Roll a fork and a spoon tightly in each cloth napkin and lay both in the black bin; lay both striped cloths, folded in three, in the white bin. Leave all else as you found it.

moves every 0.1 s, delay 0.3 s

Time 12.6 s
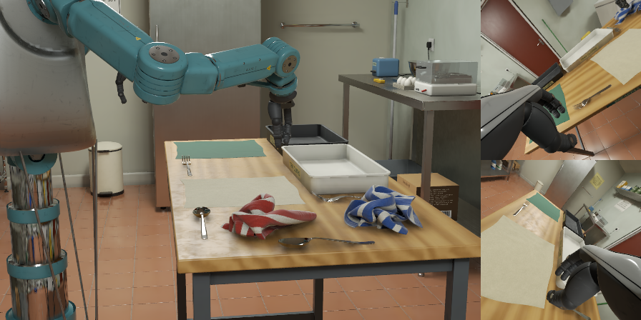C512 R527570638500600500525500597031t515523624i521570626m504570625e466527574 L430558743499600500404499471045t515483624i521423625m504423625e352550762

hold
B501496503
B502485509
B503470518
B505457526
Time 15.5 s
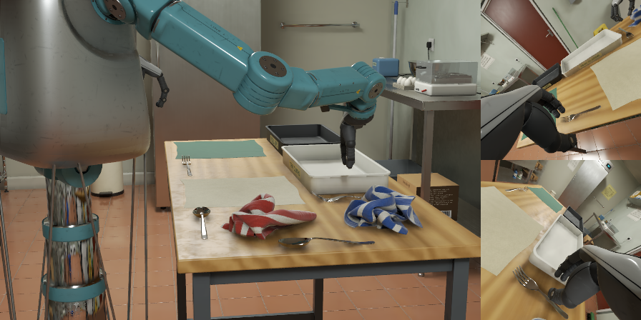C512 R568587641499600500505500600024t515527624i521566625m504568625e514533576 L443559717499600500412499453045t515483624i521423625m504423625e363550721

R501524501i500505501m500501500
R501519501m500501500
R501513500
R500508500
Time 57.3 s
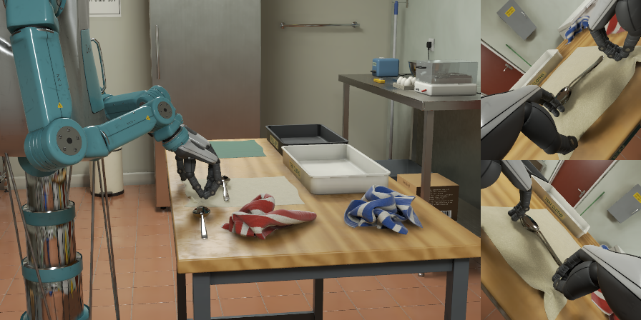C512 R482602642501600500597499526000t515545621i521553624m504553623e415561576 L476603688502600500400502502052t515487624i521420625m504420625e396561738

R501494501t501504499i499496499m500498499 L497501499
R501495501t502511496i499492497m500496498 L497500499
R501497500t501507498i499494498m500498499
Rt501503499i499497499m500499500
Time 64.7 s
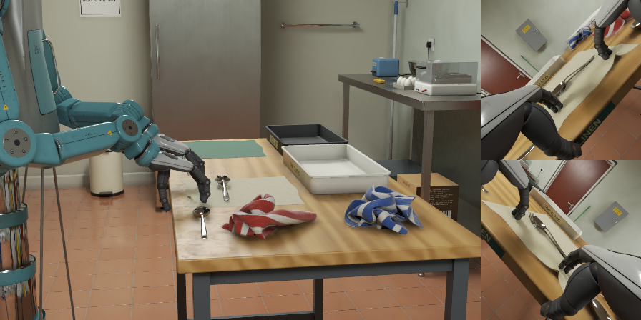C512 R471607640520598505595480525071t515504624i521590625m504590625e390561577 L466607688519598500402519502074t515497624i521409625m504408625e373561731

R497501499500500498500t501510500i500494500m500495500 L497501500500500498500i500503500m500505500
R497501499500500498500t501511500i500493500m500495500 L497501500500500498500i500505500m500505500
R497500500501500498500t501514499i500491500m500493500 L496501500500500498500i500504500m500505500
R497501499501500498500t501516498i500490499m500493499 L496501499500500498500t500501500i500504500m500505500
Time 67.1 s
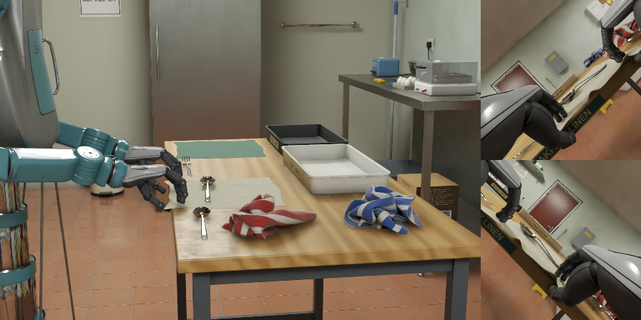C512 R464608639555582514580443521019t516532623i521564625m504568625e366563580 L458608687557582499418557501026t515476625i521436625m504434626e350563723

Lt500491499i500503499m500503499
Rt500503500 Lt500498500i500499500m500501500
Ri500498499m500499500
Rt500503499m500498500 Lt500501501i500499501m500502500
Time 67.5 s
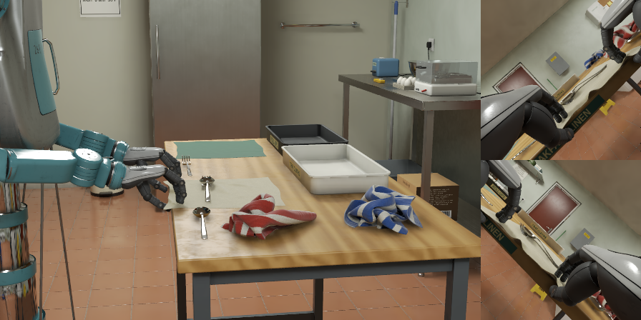C512 R464608639555582514580443521016t516533623i521563625m504566625e366563580 L458608687557582499418557502018t515470624i521438625m504436625e350563723

R500500499501500497500t500504499i500498500e498500500 L499501501500500497500t500498500i500501500m500501500
R498500499502500494500e495499501 L497501500500500494500t500500501i500501500e495500498
R496501499502500494500 L496501499500500494500t500495500i500506500m500505500
R496501500502500495500i500498499m500499500 L496500500500500494500i500505500
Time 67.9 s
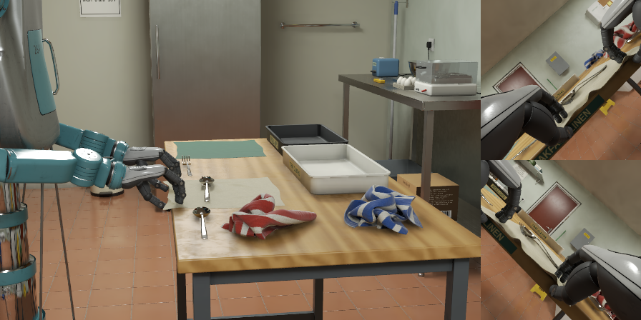C512 R464608639556581514579442521014t516533623i521561624m504564625e365563580 L458608687558581499419558501017t515469624i521437626m504436626e349563722

R497499500501500497500t500502500e503499494 L496500499t500494500i500506500m500506500
R497498500500500500500t500503500i500498500m500499500e504499492 L497499499500501500500t500495500i500507500m500506500
R498498499499500504500t500503499i500498500m500498500 L498498500500500504500t500495500i500507499m500507499
R499498500498500507500i500499500 L499498500500500507500t500495500i500509499m500507499
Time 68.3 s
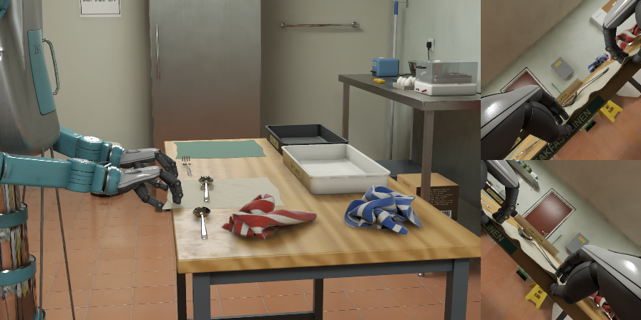C512 R462608639562577516574436519009t516537623i521559624m504563625e364563579 L457608687565576499424565501009t515464624i521441626m504440626e348563723

R499497501t500501500i500499500e496500504 L499499500500500507500t500495500i500509498m500507499
R500498501499500502500e497500503 L500500500t500493500i500505499m500507499
Re499500501 Li499502499m500502499e502500505
Rt500501500i500499500m500499500 Lt500493498i499506498m500504498
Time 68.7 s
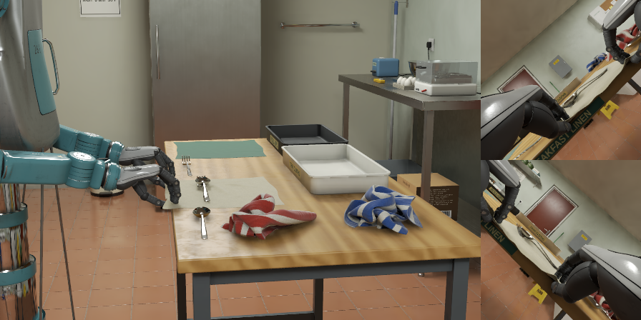C512 R462607639557581515578441520005t516539622i521558624m504561625e364563579 L456606686559581499419559502000t515461625i522446627m504445627e347563722

Lt501488496i499512496m500508497
Rt500501500i500499500m500499500 Lt502483494i498517494m501510496
Rt500501500i500499500m500499500 Lt502480493i497518493m501511496
Ri500499500m500499500 Lm501509496
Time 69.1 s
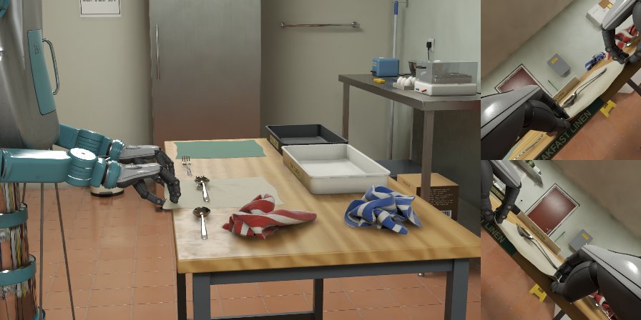C512 R462607639556581514579442521004t516540623i521557624m504560625e364563579 L456606686559581499419559502000t515459626i522446627m504446627e347563723

Rt500501500i500499500m500499500 Lt503481493i500516494
Rt500501500i500499500m500499500
Ri500499500m500499500 Lt504480493
Rt500501500i500499500m500499500 Lt504480493
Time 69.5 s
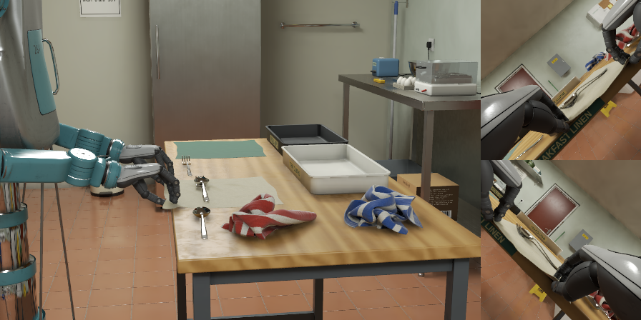C512 R462607639556581514579442521002t516541623i521556624m504559625e364563579 L456606686559581499419559502000t512459626i519448626m504448627e347563723

Ri500498500m500499500
Rt500502500m500499500
Rm500499500
Rt500506498i500496498m500497499
R500500500t500508497i499494498m500497499
hold
R499500500
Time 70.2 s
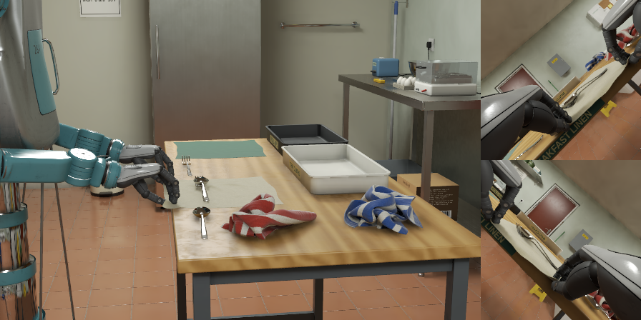C512 R462607639556581514579442521000t516542623i521555624m504556624e364563579 L456606686559581499419559502000t512458625i524453625m504448627e347563723

Rm500498500
R499500500
Ri500494498
Rt501508497
hold
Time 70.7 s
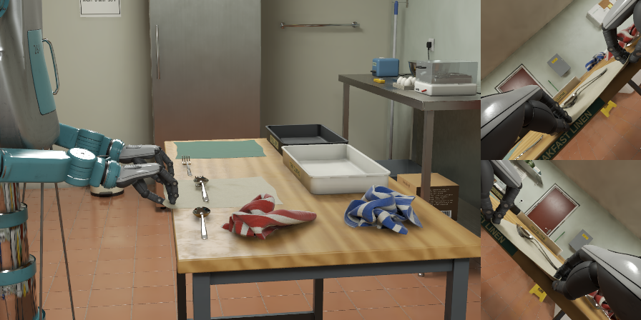C512 R461606639557581514579442521000t515543623i521555625m504555624e363563579 L456606686559581499419559502000t512458625i524453625m504448627e347563723

hold
R503495499499500503500 L502498501500500503500
R504491500499500506500 L503494501500500507500
R505489501498500508500e513500492 L505490501500500508500
R505490501498500508500 L505490501500500509500
R505490501498500508500 L505490501500500508500
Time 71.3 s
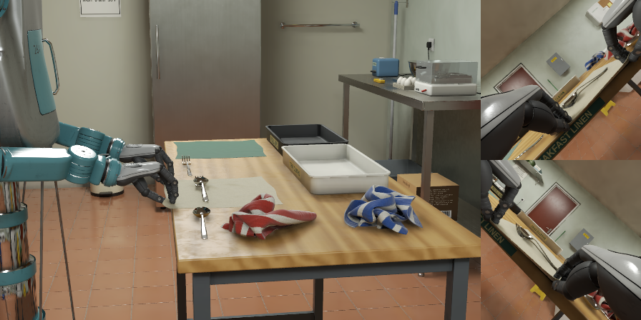C512 R462605639553584514581445521000t515543623i521555625m504555624e365563577 L456605687555584499417555502000t512458625i524453625m504448627e349563725

R506491501498500508500 L506491500500500508500
R506491501498499508500 L507491500500500508500
R507491501498499508500 L507491500500500508500
R508491501498500508500 L507492501500500508500
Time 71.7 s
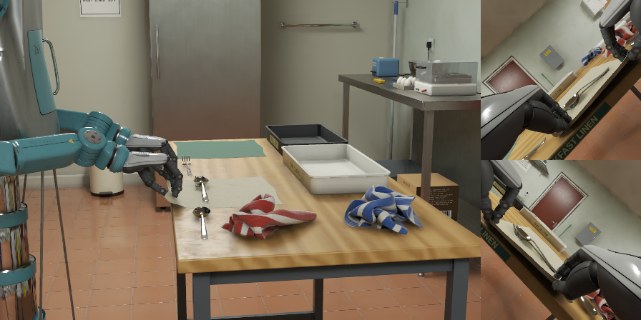C512 R464601639543590511587456522000t515543623i521555625m504555624e372563574 L458601687545589499411545502000t512458625i524453625m504448627e355562730

R508492502498500508500 L508492501500500508500
R508492502498500507500 L508492501500500509500
R508493501498500507500 L509493501500500509500
R509493501498500508500 L509494501500500508500
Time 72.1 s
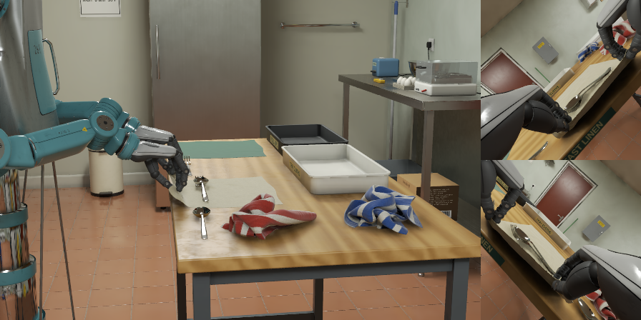C512 R466597640532594509591467524000t515543623i521555625m504555624e381562574 L461598687534594500406534502000t512458625i524453625m504448627e363562732

R510493501498500508500 L509494502500500508500
R510494501498500508500 L510494502500500508500
R510495502498500508500 L510495501500500508500
R511495502498500508500 L510496501500500508500
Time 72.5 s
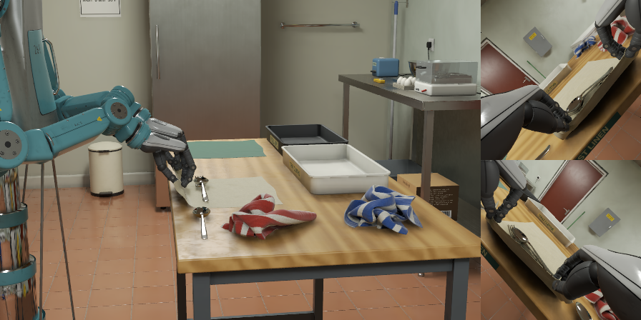C512 R470595640521598506594478525000t515543623i521555625m504555624e389561575 L464595687522598500402522502000t512458625i524453625m504448627e371561732

R511496501498500508500 L510496501500500508500
R511496501497500507500 L511497501500500508500
R510497501498500507500 L510497501500500507500
R506498501 L506498501500500505500
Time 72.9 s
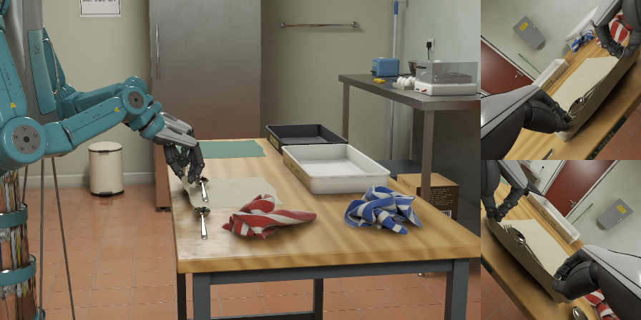C512 R473593641510599503596490526000t515543623i521555625m504555624e397560579 L468593688510599500401510502000t512458625i524453625m504448627e380560731

L502499501
R500500500499500500500
hold
R500500500500500500500
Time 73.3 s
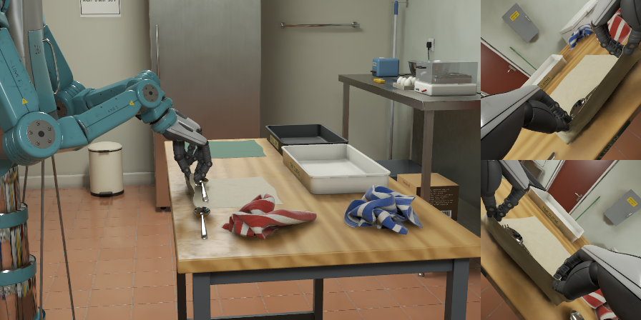C512 R476592641503600502597496526000t515543623i521555625m504555624e402559581 L470593688503600500400503502000t512457625i524453625m504448627e385558730

hold
hold
hold
L499500500 B501500500
R498500500 L497500500 B503500500
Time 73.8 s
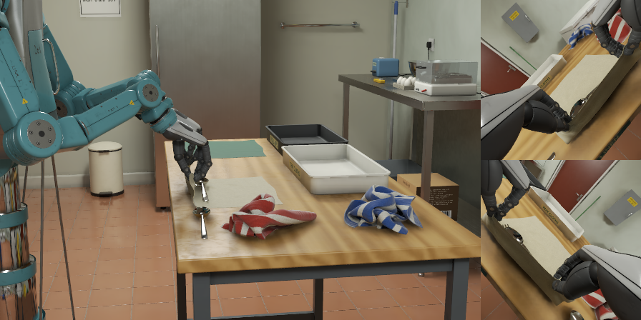C512 R476592641503600501597496526000t515543623i521555625m504555624e402559581 L470593688503600500400503502000t512457625i524453625m504448627e385558730

R495501499 L495500499 B505500500
R492501499 L493501499 B507500500
R490500499 L490501499 B509500500
R489500499 L488500499 B512500500
R487500498 L487500499 B513500500
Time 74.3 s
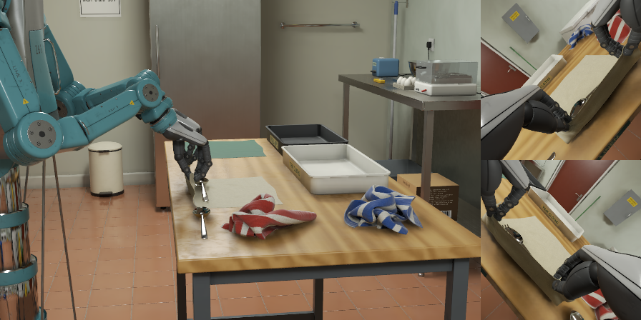C512 R476592641503600501597497526000t515543623i521555625m504555624e403559581 L470592688503600500400503502000t512457625i524453625m504448627e386559730

R486500498 L486500499 B514500500
R485500498 L485500498 B515500499
R484500498e492501493 L484500498 B515499499
R485501498 L485500498 B515499500
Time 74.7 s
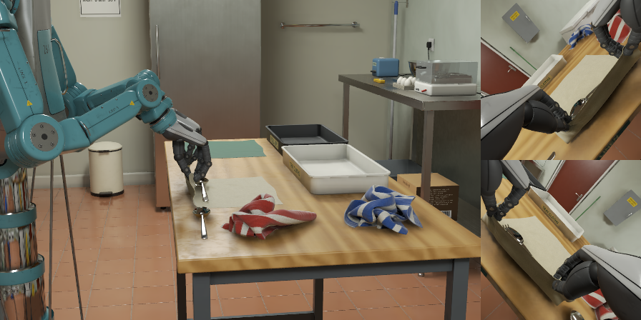C512 R476592641503600501597496526000t515543623i521555625m504555624e404560580 L470593688503600500400503502000t512457625i524453625m504448627e387560732

R485500498 L485501498 B515500500
R486500499 L487500499 B514500500
R488500499 L488500500 B512500500
R490500499 L489500499 B510500500
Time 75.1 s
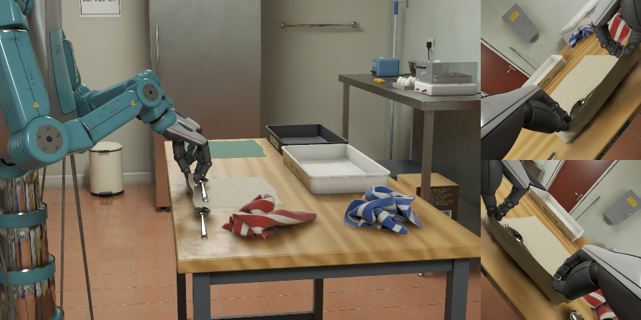C512 R476592641503600501597496526000t515543623i521555625m504555624e407561577 L470592688503600500400503502000t512457625i524453625m504448627e388561733

R491500499 L491500498 B508500500
R493500499 L494500499 B506500500
R496500499 L496500500 B504500500
hold
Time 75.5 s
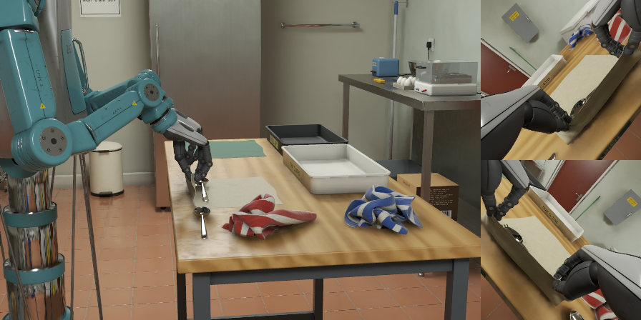C512 R476592641503600501597496526000t515543623i521555625m504555624e408561577 L470593688503600500400503502000t512457625i524453625m504448627e390561735

hold
hold
R505500501499500503500 L505500501500500503500
R509500501498500507500 L509499501500500507500
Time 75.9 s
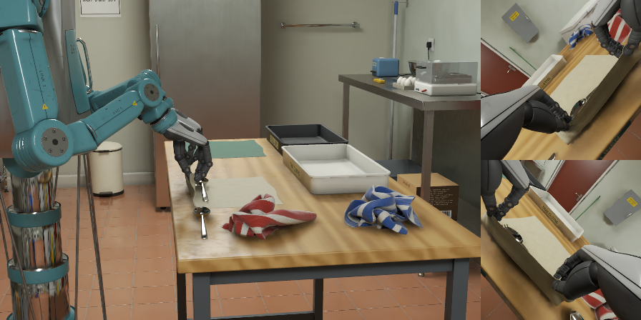C512 R476592641503600501597496526000t515543623i521555625m504555624e408561577 L471592688503600500400503502000t512457625i524453625m504448627e390561735

R512500502498500509500 L512499501500500509500
R512500502498500509500 L511500501500500509500
R511500501497500508500 L511500501500500509500
R510501501497500508500 L511500501500500509500
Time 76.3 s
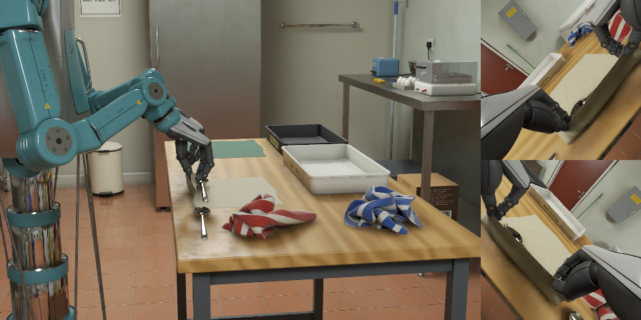C512 R478592641497600499597503526000t515543623i521555625m504555624e413561580 L472592688497600500400497502000t512457625i524453625m504448627e395561733

R511502502498500508500 L511501502500500508500
R511503502498500509500 L511502501500500508500
R510503501498500509500e520493509 L511503501500500509500e521493497
R510503501497500508500e521491506 L510503501500500509500e522491499
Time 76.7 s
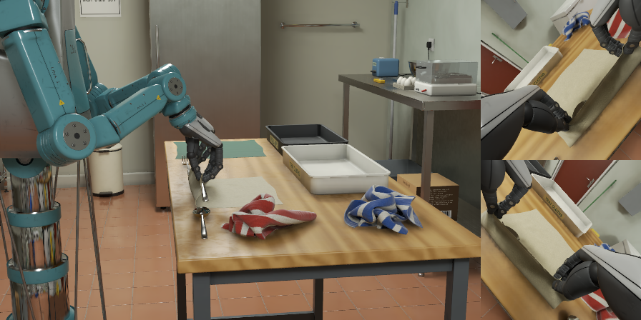C512 R482592642485599496595516525000t515543623i521555625m504555624e421559585 L477592689483599500401483502000t512457625i524453625m504447627e404559730

R510504502497500508500e521490506 L510504502500500508500e521490500
R510504502498500508500e520490506 L510504502500500508500e521489499
R510505501498500508500e519490506 L510505501500500509500e521489498
R509506501498500508500e518489507 L510505501500500509500e520489498
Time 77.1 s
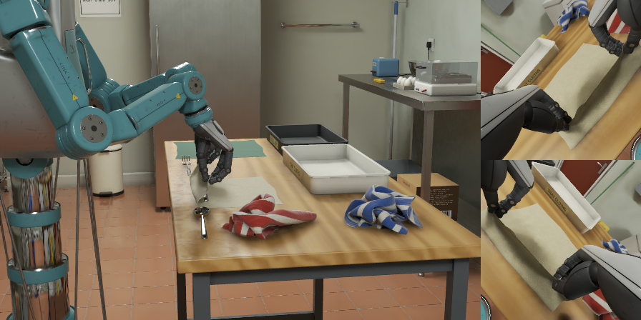C512 R486594642472596492593529524000t515543623i521555625m504555624e430556588 L481594689471596500404471502000t512457625i524453625m504447627e413555729

R509506501498500508500e518489508 L509506501500500508500e519488497
R509506501498500508500e517488509 L508507501500500508500e518488496
R508507501497500508500e515489511 L508508501500500508500
R507508501497500508500 L508508501500500508500
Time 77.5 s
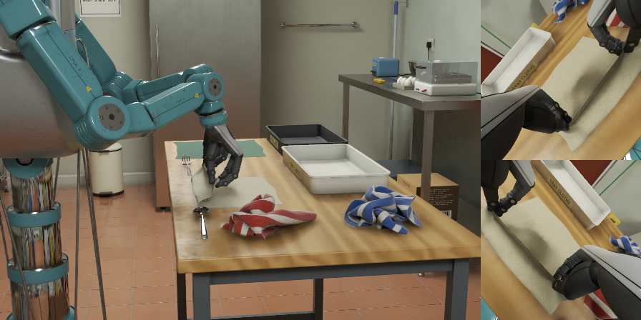C512 R490596643460591490588541523000t515543623i521555625m504555624e438551591 L484596690459591501409459502000t512457625i524453625m504447627e422551728

R507509501498500508500 L507508501500500508500
R506508500498500508500 L505507501500500508500
R503505501499500505500 L503505500500500505500
hold
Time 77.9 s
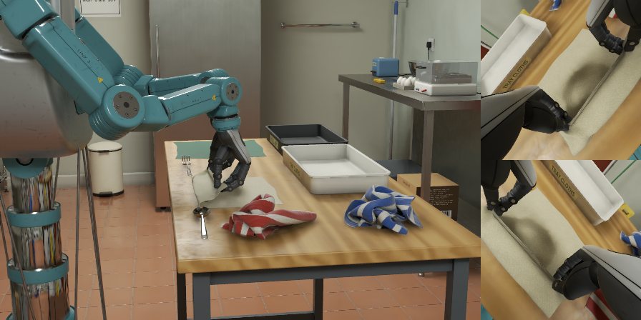C512 R493599643449585486582552522000t515543622i521555625m504555624e444546596 L487599690448585501415448502000t512457625i524453624m504447627e428546724

hold
hold
hold
R501501499500500499500t501505498i500495498m500500499 L501501501500500499500t505485495i496507497m500507496
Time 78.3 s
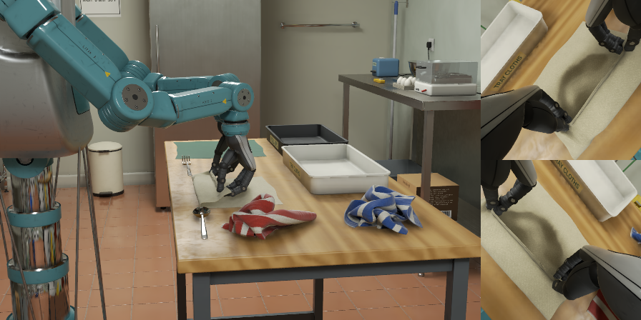C512 R494600643444582486579558521000t515543622i521555625m504555624e445545599 L488600690443582501418443502000t512457625i524454624m504447627e431545722

R502501500500500498500t500496500i500502499m500505500 L501501501500500498500t504498498i497497500m500498497
R502501500501500497500t500488502i500508500m500509501 L502501501500500497500t504511499i498485501m500489499
R502501500501500497500t500485502i500510501m500509501 L502501500500500497500t505511500i500483501
R502501500501500497500 L502501500500500497500t504516500i499483500m500490500
